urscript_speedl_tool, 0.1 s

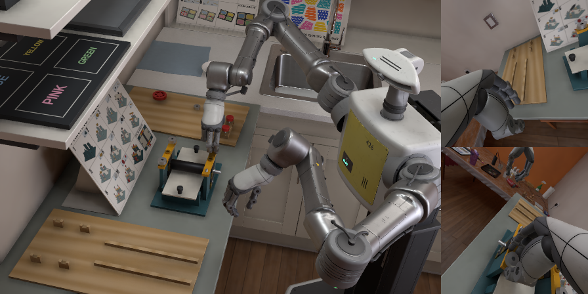R 44 1089 1462, 0 100 0, -19 0 -98, 32, tips 15 27 134, 26 75 136, 7 74 135, -11 43 71. L 119 1052 1135, 0 100 1, 96 0 29, 30, tips 15 -28 134, 25 -74 135, 7 -73 135, -11 -74 131. Base. Camera 1235, 4 60 80, 100 -6 0

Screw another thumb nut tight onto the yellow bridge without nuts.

speedl(in_tool([-0.001, -0.007, 0.004, 0.03, -0.03, -1.52]), a=5) # right
rq_move(176) # right
set_thumb([0.000, 0.000, 0.000]) # right
set_index([0.000, 0.000, 0.000]) # right
set_middle([0.000, 0.000, 0.000]) # right
set_ring([0.000, 0.000, 0.000]) # right
speedl(in_tool([0.002, 0.004, -0.002, 0.00, 0.00, 0.00]), a=5) # left
rq_move(182) # left
set_thumb([0.000, 0.000, 0.000]) # left
set_index([0.000, 0.000, 0.000]) # left
set_middle([0.000, 0.000, 0.000]) # left
set_ring([0.000, 0.000, 0.000]) # left
set_base([0.000, 0.000, 0.00])
